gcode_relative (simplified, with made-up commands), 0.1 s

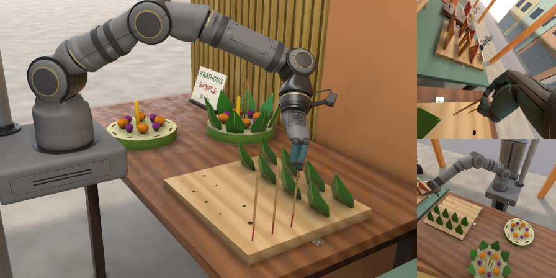R 409 -421 134, -4 -6 -100, -64 -76 8, 0, tips 15 31 90, 16 44 92, 6 37 58. Base. Camera -148 -1013 507, 48 80 -36, 86 -51 0

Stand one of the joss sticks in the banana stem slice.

G91 G1 X0.3 Y1.5 Z12.5
